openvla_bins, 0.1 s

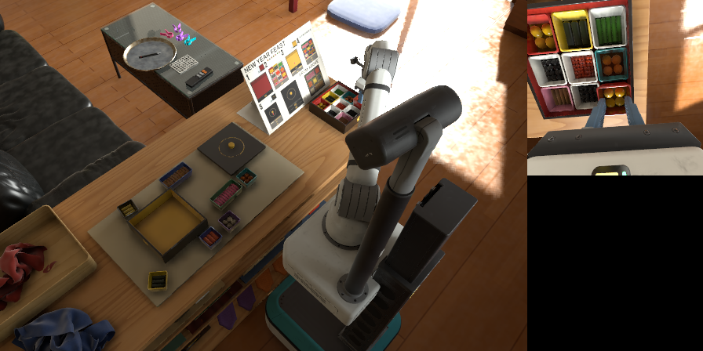R 420 -325 1757, 1 58 81, 71 -58 41, 34. Base. Camera 1308, 0 -59 -81

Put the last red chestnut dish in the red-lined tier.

128 131 133 128 128 128 88 128 128 128
